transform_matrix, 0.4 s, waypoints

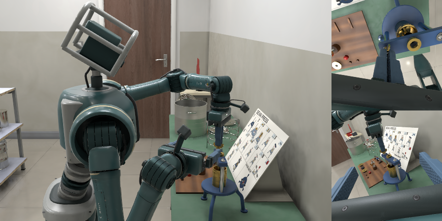R 301 -279 324, 60 79 -7, 80 -61 -3, 110. L 450 -21 242, 0 0 -100, -61 -80 0, 3. Base. Camera 88 -1098 655, 15 96 -26, 99 -15 0
right matrix: 0.067 0.795 0.603 0.301 0.037 -0.606 0.795 -0.279 0.997 -0.031 -0.070 0.324; gripper: 0.110
left matrix: 0.796 -0.605 0.000 0.450 -0.605 -0.796 0.001 -0.021 -0.001 -0.001 -1.000 0.242; gripper: 0.003
base: 0.000 0.000 0.000

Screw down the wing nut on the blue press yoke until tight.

right matrix: 0.067 0.795 0.603 0.301 0.036 -0.606 0.795 -0.279 0.997 -0.032 -0.070 0.324
left gripper: 0.022
